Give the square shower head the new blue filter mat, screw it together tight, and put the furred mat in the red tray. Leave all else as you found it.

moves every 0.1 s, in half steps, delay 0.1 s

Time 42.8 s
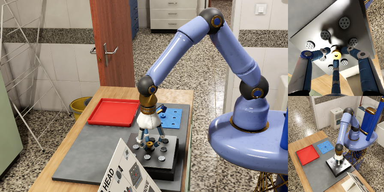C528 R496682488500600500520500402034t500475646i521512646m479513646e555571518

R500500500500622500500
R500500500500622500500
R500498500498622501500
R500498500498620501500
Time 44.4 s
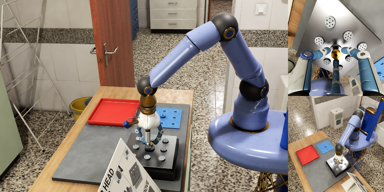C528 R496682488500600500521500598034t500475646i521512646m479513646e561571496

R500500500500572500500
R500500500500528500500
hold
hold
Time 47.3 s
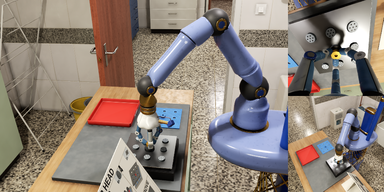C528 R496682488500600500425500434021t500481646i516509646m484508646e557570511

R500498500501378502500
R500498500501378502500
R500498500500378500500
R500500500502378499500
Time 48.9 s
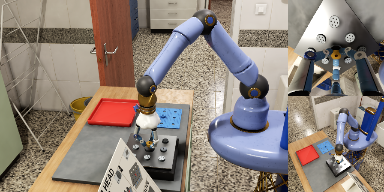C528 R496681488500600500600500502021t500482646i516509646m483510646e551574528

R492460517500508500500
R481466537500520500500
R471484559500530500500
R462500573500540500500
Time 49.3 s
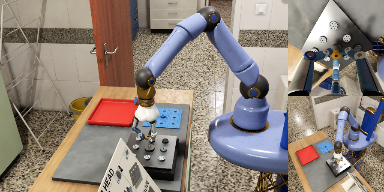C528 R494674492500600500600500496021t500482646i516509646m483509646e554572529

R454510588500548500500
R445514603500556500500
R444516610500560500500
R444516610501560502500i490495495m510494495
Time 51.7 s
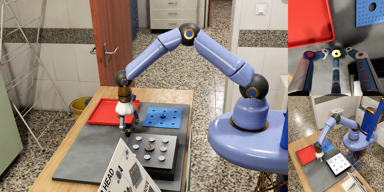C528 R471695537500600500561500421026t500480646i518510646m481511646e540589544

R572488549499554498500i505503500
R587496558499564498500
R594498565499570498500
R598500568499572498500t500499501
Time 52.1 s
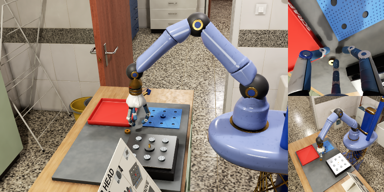C528 R485692546499600500530500405038t500473646i524513646m477514646e550580545

R588500560499564498500
R568500546499550498500m499500500
R550500535499538498500
R538500527500528500500
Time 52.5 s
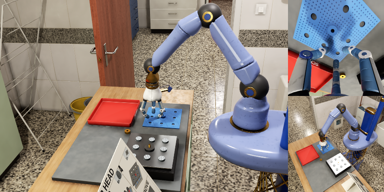C528 R503692558499600500484500401040t500472647i524514646m476514646e560573546

R532500523502524499500
R532500523501524497500
R531504521499524498500
R528508518500520500500
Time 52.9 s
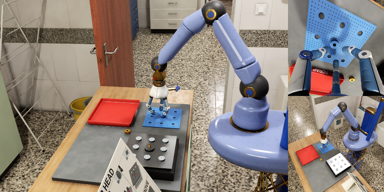C528 R510692564500600500465500406040t500472647i524514646m476514646e564570546

R516504511500512500500
hold
hold
R500500500
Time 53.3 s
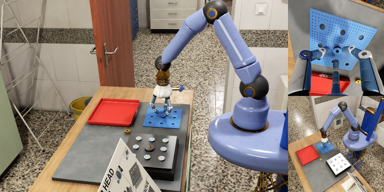C528 R514693566500600500456500410040t500472647i524514646m476514646e565570546

hold
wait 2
R500512496t500504500i498499501m502499501
R499522494t500506500i496498501m504498501
R498526495i496498500m504498500
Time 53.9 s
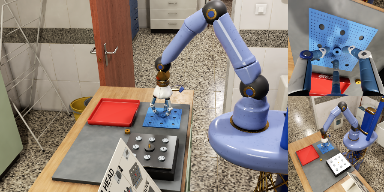C528 R514695566500600500456500410038t500474647i524513647m476514647e564570546

R499520498t500506500i495497500m505497500
R500510500t500506500i495497500m505497500
Rt500506500i495497500m505497500
R500502500t500506500i495497500m505497500
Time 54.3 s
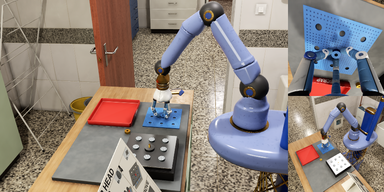C528 R514698565500600500456500410025t500481647i518510647m482511647e562572547

Rt500501500i497499500m505497500
Rt500503498i496498498m504498498
Rt500507497i492495496m508496496
Rt500511495i488493494m511494494
R501500502i488493494m511493494
R502494514
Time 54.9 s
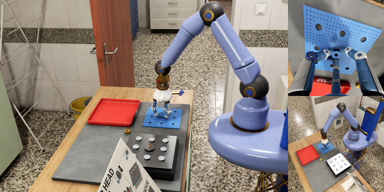C528 R514698565500600500456500410020t500483647i516509647m484509647e562572547

R507486530m511493494
R510486548
R512492558
R512498556
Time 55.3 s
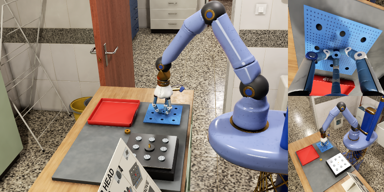C528 R515696573500600500456500410020t500483647i516509647m484509647e564572550

R510500548
R508498538
R507500532
R503508523
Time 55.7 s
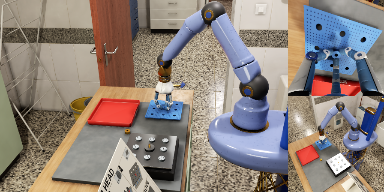C528 R517696582500600500456500410020t500483647i516509647m484509647e565574555

R502516514
R501512506
hold
hold
Rt500505498i494497497m506496497
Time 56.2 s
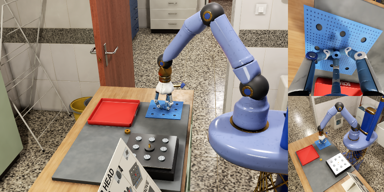C528 R517698585500600500456500410021t500483647i517510647m484510647e565575557

Rt500501500i499500500m501500500
R500500500t500499500i501500500m499500500
R500496500t500498500i501501500m499501500
R502478499t500497500i502501500m498501500
R500454496t500497500i502501500m498501500
R493434470t500491500i507504500m493503500
R486426438t500487500i511506500m489505500
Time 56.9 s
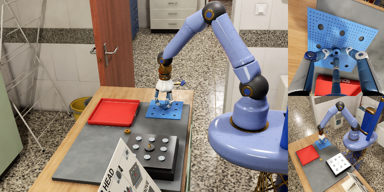C528 R518694585500600500456500410026t500480647i519511647m482511647e567573555

R479442407i508504500m491505500
R475466389
R472482377
R470486371
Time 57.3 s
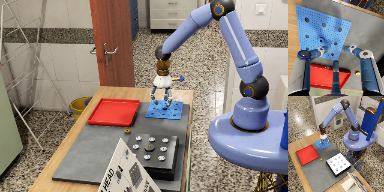C528 R514682567500600501456500410048t500468647i528516647m472516647e571566543

R469488370
R471488371
R471488371
R471486371
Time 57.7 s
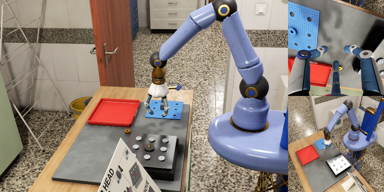C528 R508679540500600501456501410049t500467647i528516647m472517647e570564533

R470488371
R471488371
R471488375
R474488382
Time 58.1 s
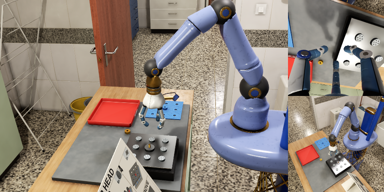C528 R502676513500600501456501410049t500467647i528516647m472517647e566565525

R477494399
R482506419
R488532448
R493554475
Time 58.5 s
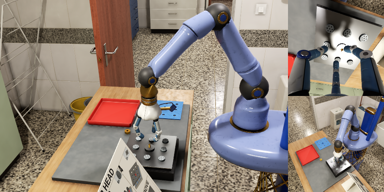C528 R497675492500600501456501410049t500467647i528516647m472517647e559568518

R498554490
R499538498498500501500
R501518502
hold
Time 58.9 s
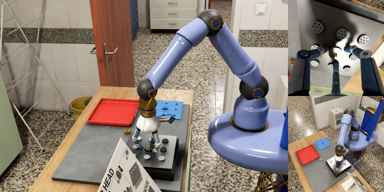C528 R496685488500600501456501410049t500467647i528516647m472517647e553572516

R501506502
Rm500499500
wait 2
R501502502t500505500i496498500m505497500
R501500502
Rt500506500i496497500m505497500
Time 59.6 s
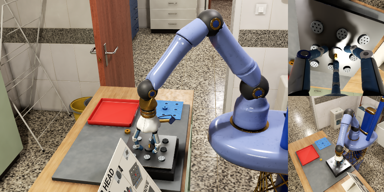C528 R496685488500600500456500410048t500468647i528516647m472516647e553572516

Rt500506500i496497500m505497500
Rt500505500i496498500m505497500
Rt500506500i496498500m505497500
Rt500503499i497499499m503498499
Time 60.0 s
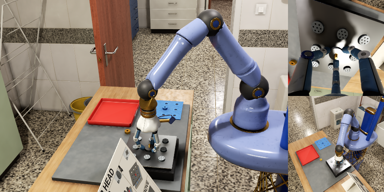C528 R496685488500600500456500410036t500475647i523513647m478513647e554572516

Rt500506497i493496497m507495496
Rt500509496i489494495m512493494
Rt500509496i489493495
hold
R500496500
R500484500i489494496
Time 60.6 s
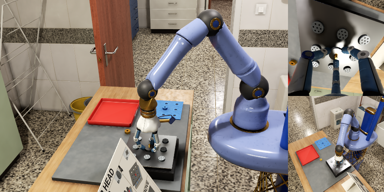C528 R496686488500600500456500410033t500476646i522512646m479513647e553572516

R500468500
R500456500
R496452502
R478460510
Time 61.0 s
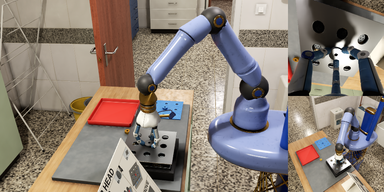C528 R496679488500600500456500410033t500476646i522512646m479513647e556570516

R455470518
R434484525
R420496531
R403502538
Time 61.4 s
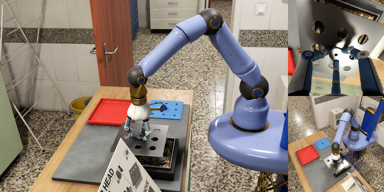C528 R486674492500600500456500410033t500476646i522512646m479513647e554572518

R392504543
R388504543
R390504542
R401504537
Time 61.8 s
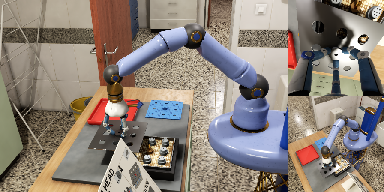C528 R463674500501600500456501410033t500477646i522512646m479513647e540585520

R414508533
R434526525
R453544516
R474560509
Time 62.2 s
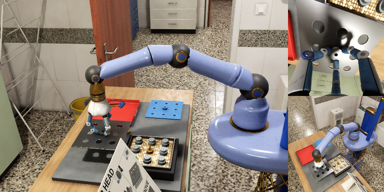C528 R447678506501600500456500410033t500477646i522512646m479513647e527603520

R491566504
R500568500
R500562500
R500550500
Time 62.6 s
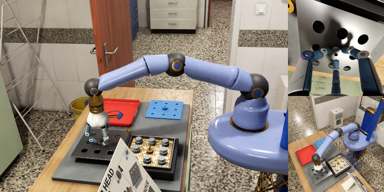C528 R445692507501600500456500410033t500476646i522512646m479513647e523612520

R500534500
R502516499
hold
R500500500
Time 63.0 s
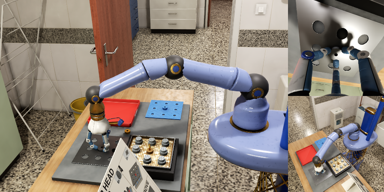C528 R445699507500600500456500410033t500476646i522512646m479513646e522615520

hold
Rt500506498i491496497m508494497
Rt500502499i497499499m503498499
R500498500t500499500i501500500m499500500
Rt500499500i501501500m499501500
R500494500t500498500i502501500m499501500
R500476500t500498500i502501500m498501500
R504454498t500494500i504503500m495503500
R525432491t500494500
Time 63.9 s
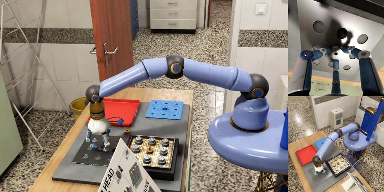C528 R445697507500600500456500410039t500473647i524514647m477514647e523614520

R551422482i503502500
R582432468
R605454460
R616470456
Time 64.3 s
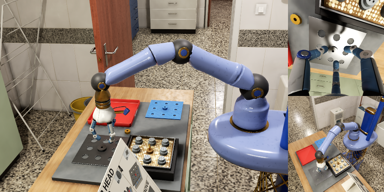C528 R454683504499600500456500410049t500468647i528516647m472516647e531596520

R618476455
R618478455
R612480457
R596486464
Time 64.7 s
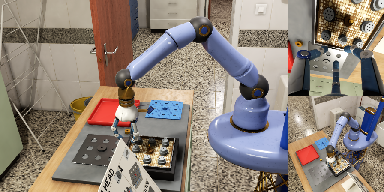C528 R479677494499600500456500410049t500468647i528516647m472517647e548577519

R577498471
R548526481
R526548489
R509550496
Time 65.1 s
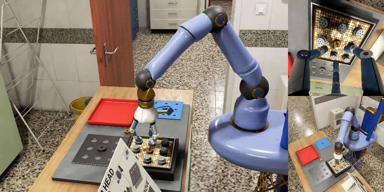C528 R495677489499600500456500410049t500468647i528516647m472517647e557570516

R504536498
R503518501
hold
hold
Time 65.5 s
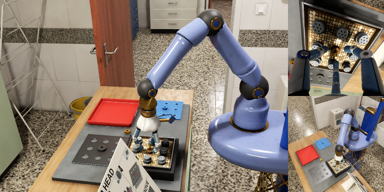C528 R496685488500600500456500410049t500468647i528516647m472517647e554572516

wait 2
R498502501t500505500i495497500m505497500
hold
R498506501t500505500m505497500
R500510500t500505500i495497500m505497500
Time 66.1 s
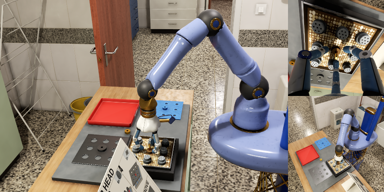C528 R496685488500600500456500410042t500471647i525514647m475515647e554572516

R500518500t500505500i495497500m505497500
R500520500t500505500i495497500m505497500
R500514500t500505500i495497500m505497500
Rt500505500i495497500m505497500
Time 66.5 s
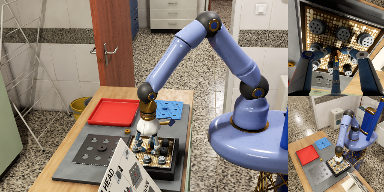C528 R496689488500600500456500410030t500477647i520511647m480512647e552573515

Rt500505500i495497500m505497500
Rt500505500i500500499m505497500
Rt500502499i497498498m503498498
Rt500505497i492495496m507495496
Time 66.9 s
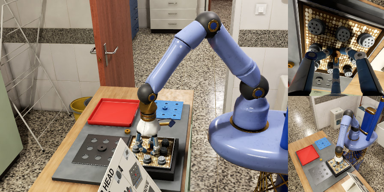C528 R496689488500600500456500410022t500482647i518510647m484510648e552574515

Rt500508496i487493494m511493494
Rt500508496i487493494m512493494
hold
R501496502
R500484500
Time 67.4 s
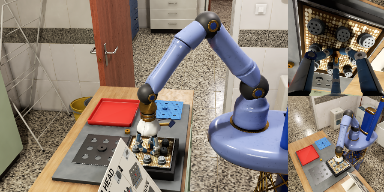C528 R496689488500600500456500410020t500482646i516509646m485509647e551574515

R500470500
R500458500
R501452502
R501450502
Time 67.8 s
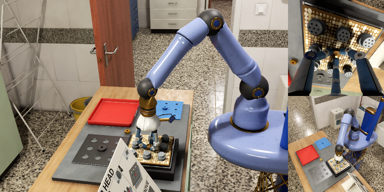C528 R496683488500600500456500410020t500482646i516509646m485509647e554572516

R502452505
R505460522
R509472540
R513486555
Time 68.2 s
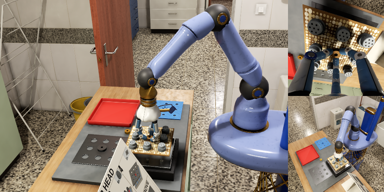C528 R497674491500600500456500410020t500482646i516509646m485509647e559568517

R517496564
R519500577
R521500587
R522500591
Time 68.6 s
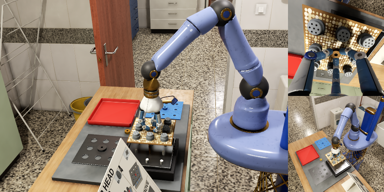C528 R500674506500600500456500410020t500482646i516509646m485509647e565565522

R524502590
R523502588
R521502587
R519504577
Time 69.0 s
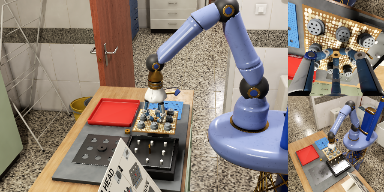C528 R505674524500600500456500410020t500482646i516509646m485509647e570563527

R516510567
R513528549
R510546533
R505558517
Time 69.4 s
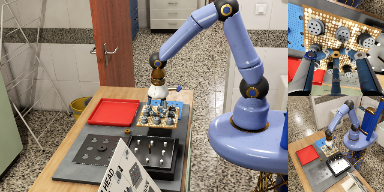C528 R508679537500600499456500410020t500482646i516509646m485509647e571563531

R502564505
R500564500
R500558500
R500544500
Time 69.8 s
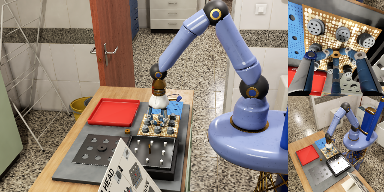C528 R508693538500600500456500410020t500482646i516509646m485509647e563568535

R500530500
R499516498
R502504499i489493495
hold
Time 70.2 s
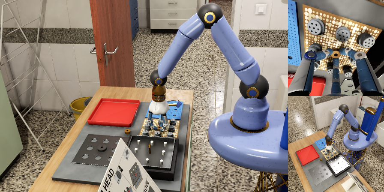C528 R508698538500600500456500410020t500482646i516509646m485508647e558571536

hold
Rt500504498i495497497m506497497
Rt500500501i499500500m501500500
Rt500499500i501501500m499500500
R500496500t500498500i501501500m499501500
R500480500i502501500m498501500
R501460502t500497500i503501500
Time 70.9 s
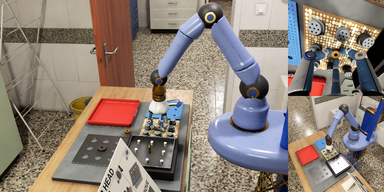C528 R508698538500600500456500410024t500480647i518510647m483510647e558571536

R503446512t500493500i506503500m493504500
R506446528
R509462551i504503500
R514482571
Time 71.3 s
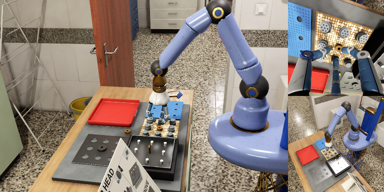C528 R509687543500600500456500410036t500473647i523513647m477513647e565567535

R517496593
R521500611
R523500617
R522502610
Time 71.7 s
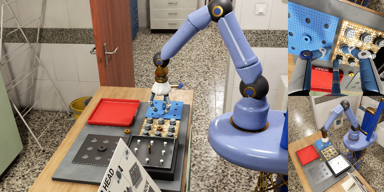C528 R513686563500600499456499410039t500473647i524514647m476514647e568567542

R519510599
R516520587
R512532558
R507536530
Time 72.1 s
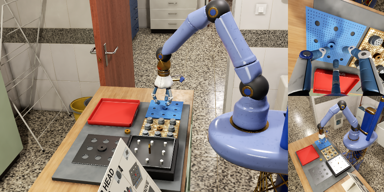C528 R516689582500600499456499410039t500473647i524514647m476514647e568570552

R502524510
hold
hold
R499500498
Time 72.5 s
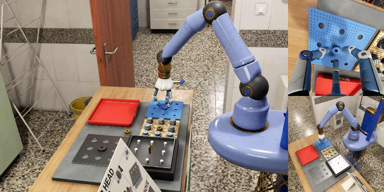C528 R517693585500600499456499410039t500473647i524514647m476514647e567573555

hold
R500500500
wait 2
R500510500t500505500i495497500m506497500
R502522499502502499500
